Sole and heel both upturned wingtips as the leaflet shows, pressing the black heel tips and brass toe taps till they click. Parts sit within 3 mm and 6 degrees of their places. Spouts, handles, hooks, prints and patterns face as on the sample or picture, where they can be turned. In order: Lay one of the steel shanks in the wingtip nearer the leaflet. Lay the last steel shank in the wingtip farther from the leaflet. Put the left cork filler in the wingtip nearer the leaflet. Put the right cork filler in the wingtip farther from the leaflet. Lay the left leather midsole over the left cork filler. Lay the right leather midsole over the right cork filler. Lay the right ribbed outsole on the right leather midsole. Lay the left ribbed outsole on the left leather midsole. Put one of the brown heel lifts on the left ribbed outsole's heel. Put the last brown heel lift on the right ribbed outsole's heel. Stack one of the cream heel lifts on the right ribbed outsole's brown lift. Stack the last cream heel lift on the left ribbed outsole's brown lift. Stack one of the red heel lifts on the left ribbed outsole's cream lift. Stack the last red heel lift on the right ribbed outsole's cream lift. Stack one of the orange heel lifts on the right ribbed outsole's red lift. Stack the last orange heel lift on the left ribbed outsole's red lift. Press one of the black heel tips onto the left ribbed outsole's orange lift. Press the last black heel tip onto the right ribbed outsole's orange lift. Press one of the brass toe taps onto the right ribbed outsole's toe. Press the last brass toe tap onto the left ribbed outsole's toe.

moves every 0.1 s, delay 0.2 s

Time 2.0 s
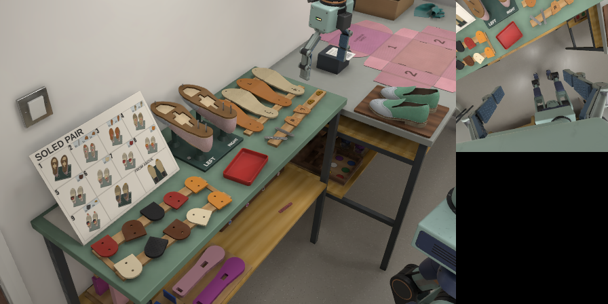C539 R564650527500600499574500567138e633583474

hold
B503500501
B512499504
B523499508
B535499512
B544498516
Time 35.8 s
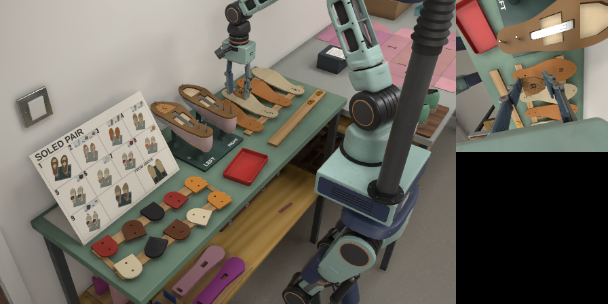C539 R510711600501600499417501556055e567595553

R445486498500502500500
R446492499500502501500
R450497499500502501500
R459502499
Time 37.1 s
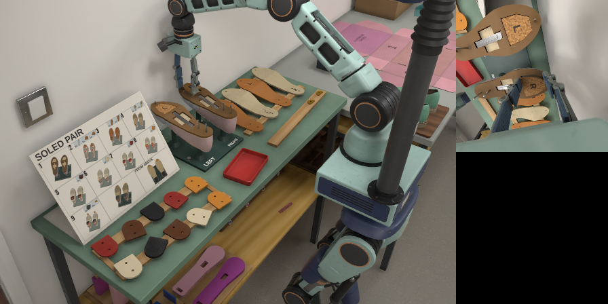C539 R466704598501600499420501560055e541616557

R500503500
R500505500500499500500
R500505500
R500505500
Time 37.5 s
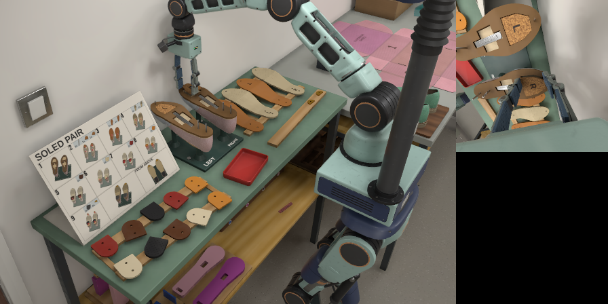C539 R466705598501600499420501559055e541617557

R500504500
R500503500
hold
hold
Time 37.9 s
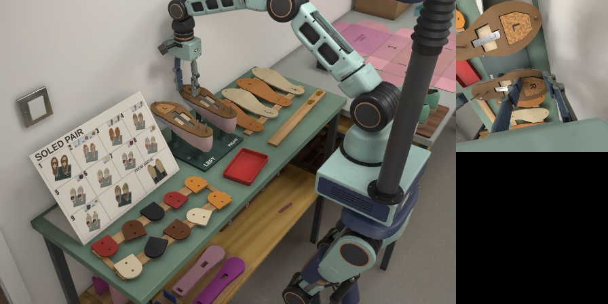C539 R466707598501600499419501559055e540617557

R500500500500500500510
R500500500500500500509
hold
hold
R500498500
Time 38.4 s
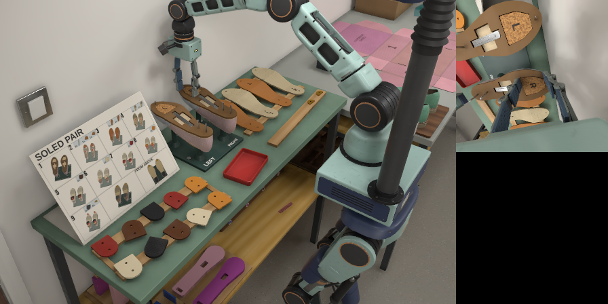C539 R466707598500600500419501559061e540617557

R500493500
R503487502
R509483506500501500500
R519484514500504500526
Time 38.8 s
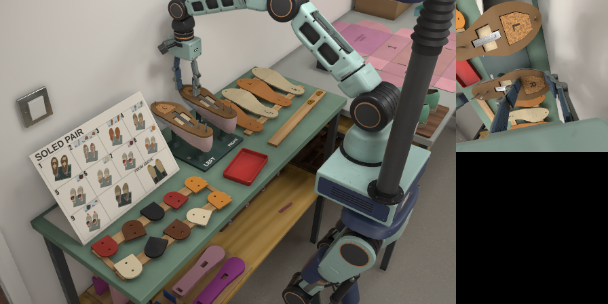C539 R466706599500600499419501559064e541617557

R530490522500509500500
R539499529499516500500
R543507531499525500500
R546513532500531500500
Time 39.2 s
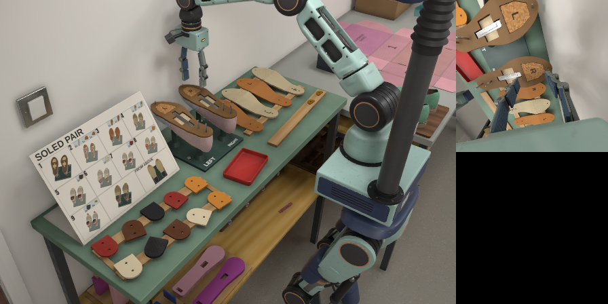C539 R472700603500600500422501562067e546612558

R545517532500532500500
R545520532500533500500
R544523531500533500500
R544524531500533500500
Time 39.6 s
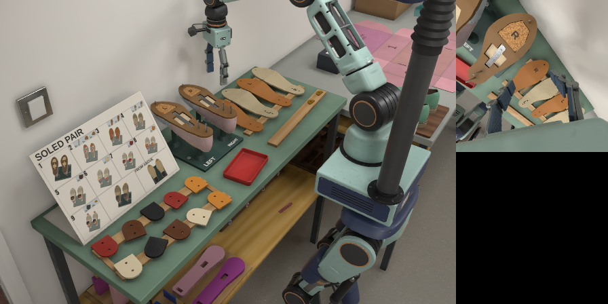C539 R491704616500600499452501588090e555608562

R543523531500533500500e505506511
R543524531500533500500
R544524530500533500500
R544525530500531499500
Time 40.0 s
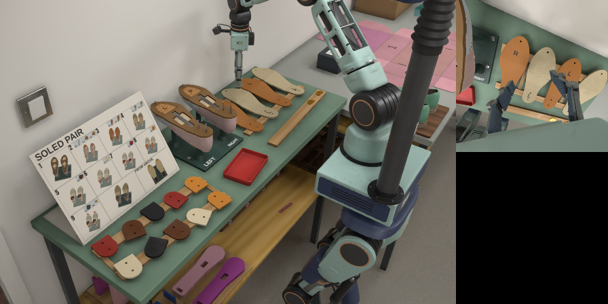C539 R512715632499600499507501600090e559610567

R541526530501527499500
R533527523501518500500
R524526516500510500500
R516523511500504500500
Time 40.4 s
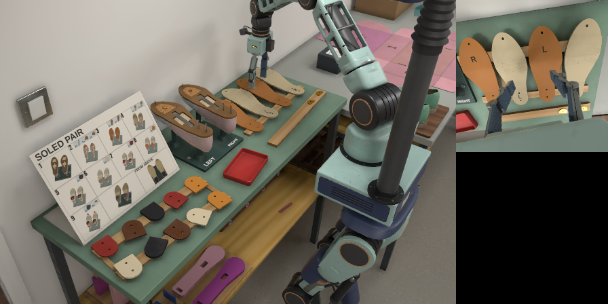C539 R531726646499600499551501586090e562615574

R507517506501501500500
R501509501
R500503499
R500501500
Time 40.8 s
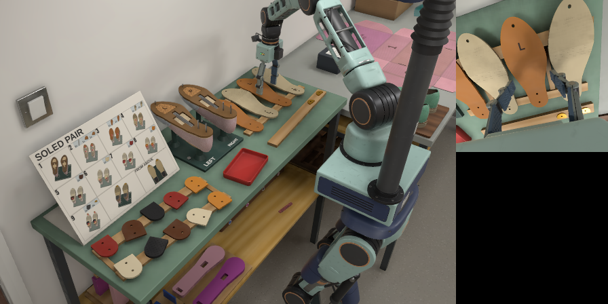C539 R538736651499600499559501581090e564621580

hold
hold
R499503500
R499506500
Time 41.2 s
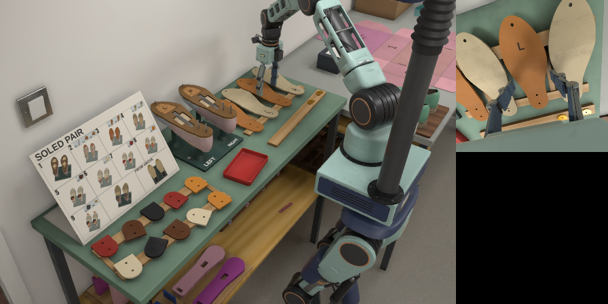C539 R538737651499600500559501581090e564621580

R499508500
R499507499500499500482
R500504499
R500501500500500500500
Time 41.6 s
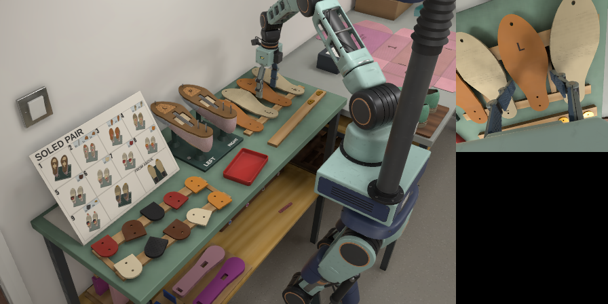C539 R538739651499600500559501581090e563622581

hold
hold
R500495500
R500489499
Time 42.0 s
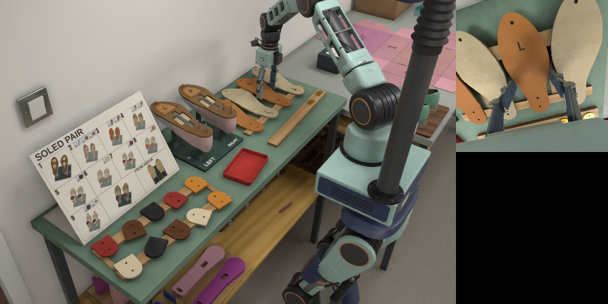C539 R538740651499600500558501581082e563623581

R496480495
R490474489
R480470478
R473469467
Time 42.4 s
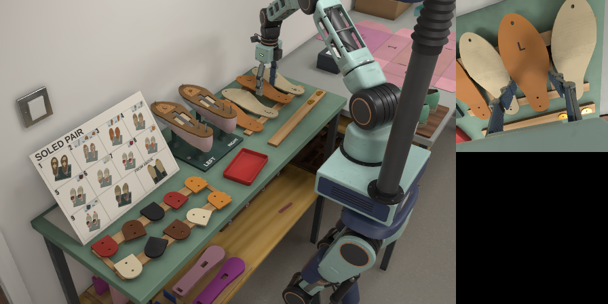C539 R537734649499600500559501581082e563620579

R467468461
R466468459
R466469459
R465468458499501500500
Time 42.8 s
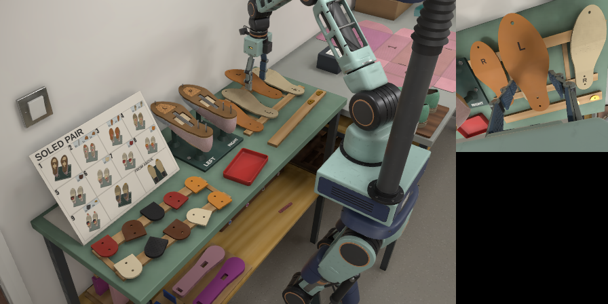C539 R526722637499600501559500581082e560609567

R465469459
R464469459499500499500
R465473458
R462476456499500500500
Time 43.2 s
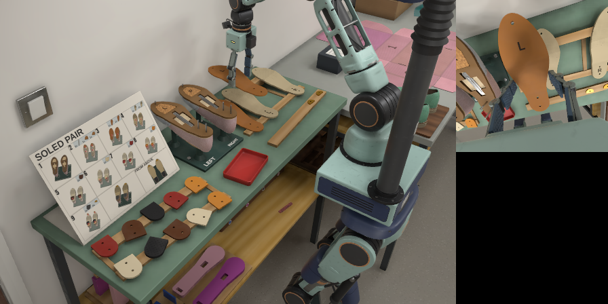C539 R511708618499600501559500581082e558600554

R462483455
R460488454499500500500
R460494453
R460498453
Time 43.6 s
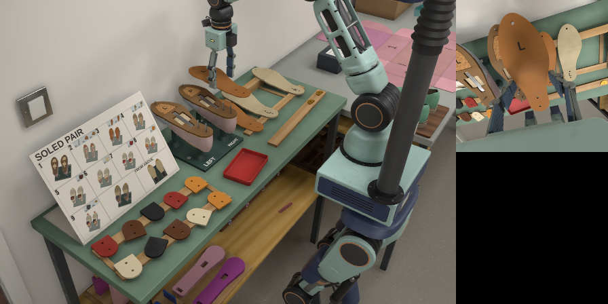C539 R493697597500600500559500581082e555596543

R461500454
R461501454
R466503460
R475505469
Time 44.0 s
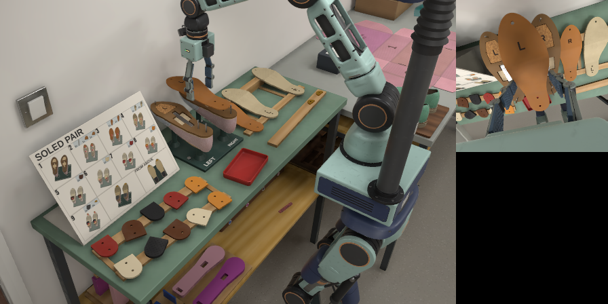C539 R476696576501600499559500581082e549598536

R484506481499500501500
R490507489
R496505496
hold
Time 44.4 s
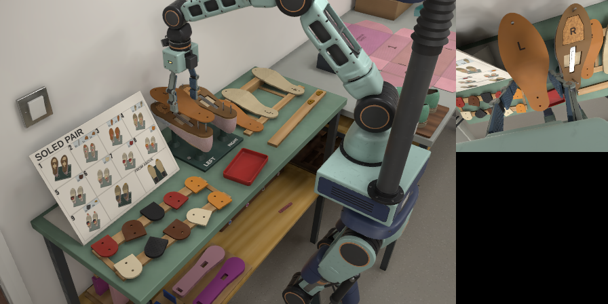C539 R466698564501600499559500580082e543601532

hold
hold
R500503500
R500507499
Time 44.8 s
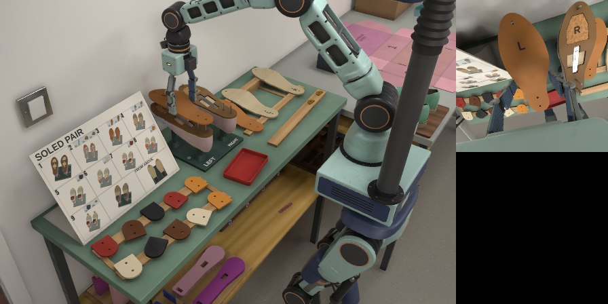C539 R466699563500600499559501581082e542601531

R500510499
R500511500
R500512500
R500512500
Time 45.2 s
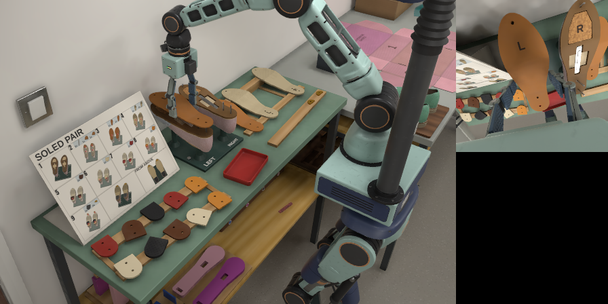C539 R466702563500600499559501581082e541602532

R500513500
R500512500
R500510500
R500508500
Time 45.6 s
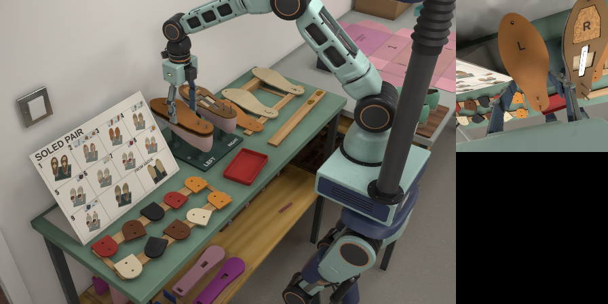C539 R466708563500600499559501581082e540603532

R500505500
hold
hold
R500501500500500500510
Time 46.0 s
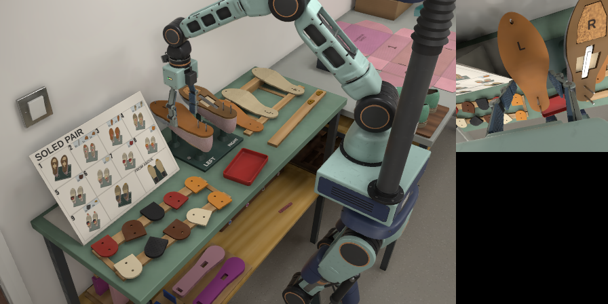C539 R465711563500600499559500581082e539604532

R500501500500500500508
hold
hold
R500496500
R500491500
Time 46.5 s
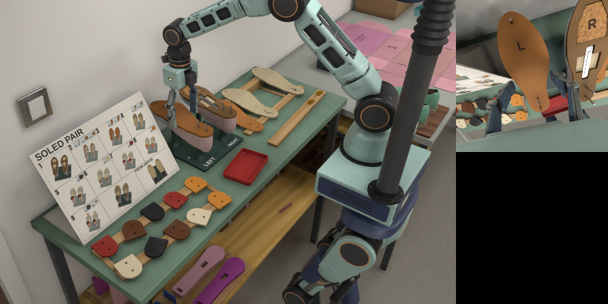C539 R465711563501600499559500581090e539605532

R504486504
R510483510
R519485521
R529492532
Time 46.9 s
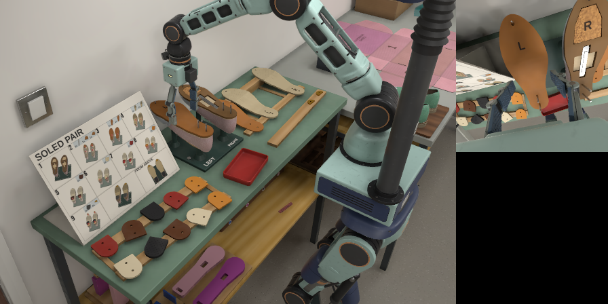C539 R466708563500600499559500581090e540603532

R537497539
R541499544500500500500
R543500546
R543501546501500500500
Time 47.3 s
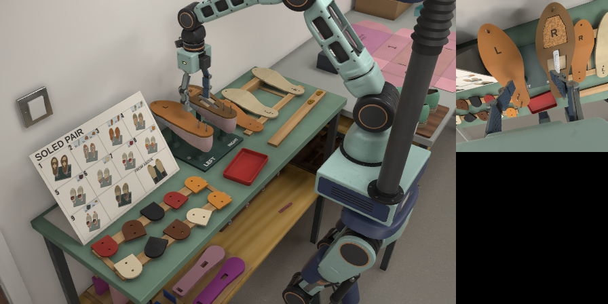C539 R475704574500600499559501581090e547599536

R543502546
R543505545
R536514538500499500500
R526525528e500508515
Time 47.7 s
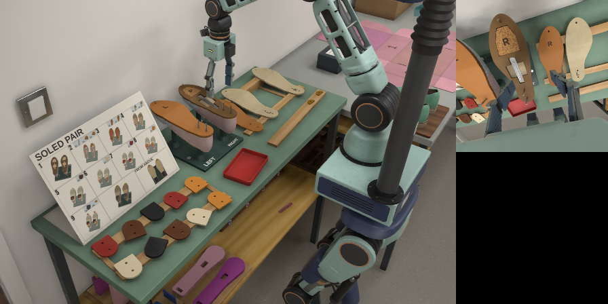C539 R494704594499600500559501581090e555596543

R516538517501500500500
R507549508
R502551502
R499544500
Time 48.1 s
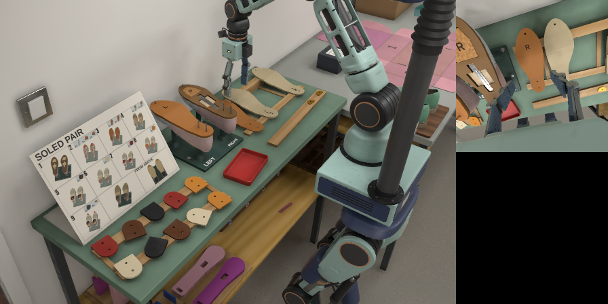C539 R508712609499600499558501581090e556600551

R500534499
R500521499
R500511500
hold
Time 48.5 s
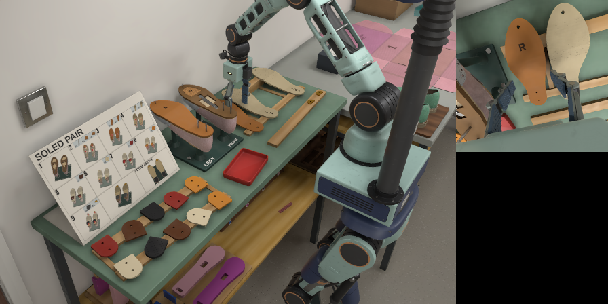C539 R509734610499600500559501581090e551607557

R500501500
hold
hold
R499502500
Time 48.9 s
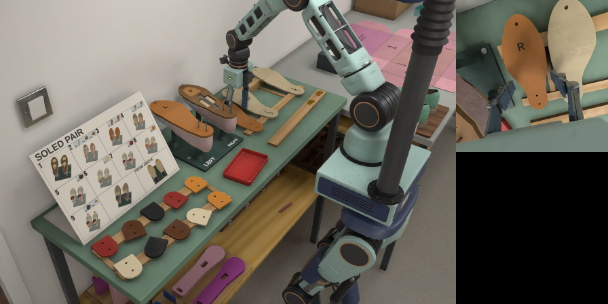C539 R509737610499600500559500581090e550609558

R499506499500500501500
R500508499
R501507500500500500481
hold
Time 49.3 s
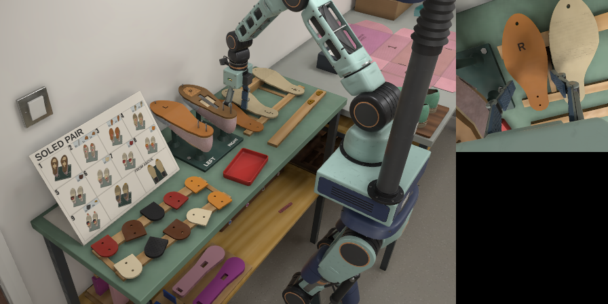C539 R509739610498600500559501581090e550609558

hold
hold
hold
R499496500
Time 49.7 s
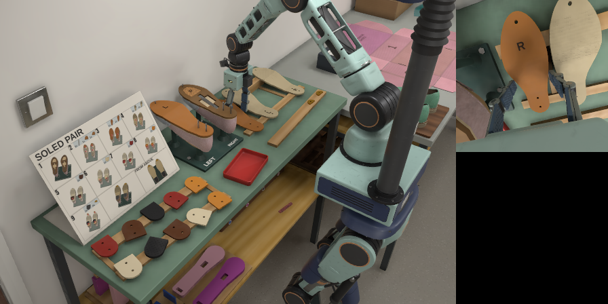C539 R509740610498600500559501581083e549610559

R498490501
R497480502
R496471502
R493459501
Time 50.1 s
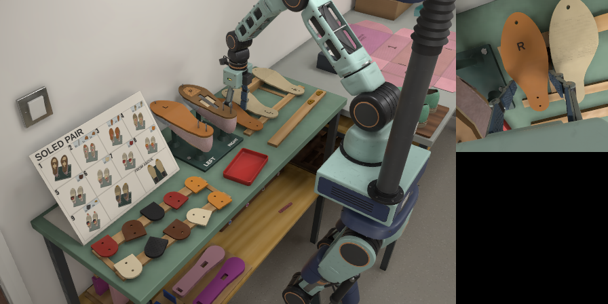C539 R508737610498600500559501581083e550609559

R491451500
R490446499499500499500
R488443496
R484450490499501499500
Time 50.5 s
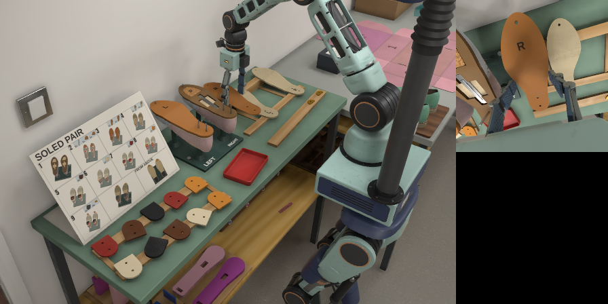C539 R506721610498600500559501581083e553603554

R479460482
R472474473
R469487466499500499500
R471498467
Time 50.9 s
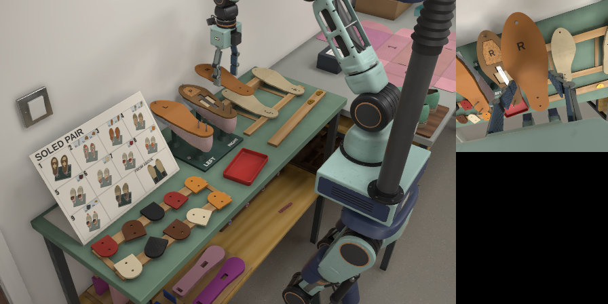C539 R497698605499600499559501580082e556598547

R476504471
R485507482500500500500
R492507491
R497505496
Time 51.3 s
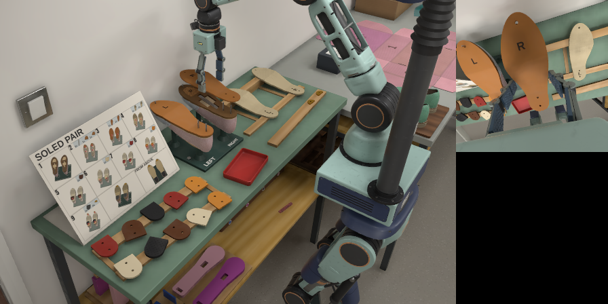C539 R486697591501600499559501580082e551598542

hold
hold
hold
R500504500
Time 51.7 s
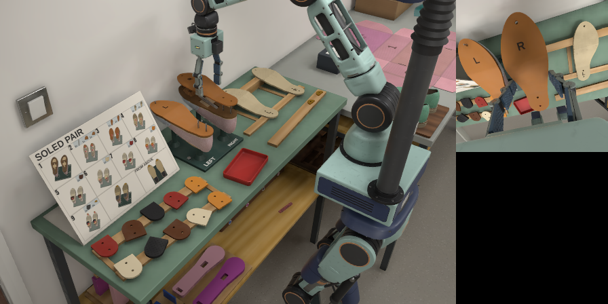C539 R485699589501600499559501580082e550599541

R500507499501501501500
R500510499
R500511500
R500512500
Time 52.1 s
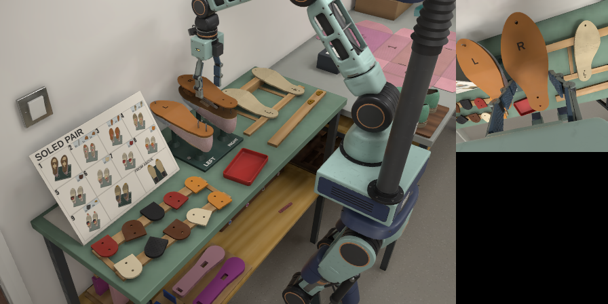C539 R485701589500600500560501580082e550599541

R500512500
R500512500
R500511500
R500510500
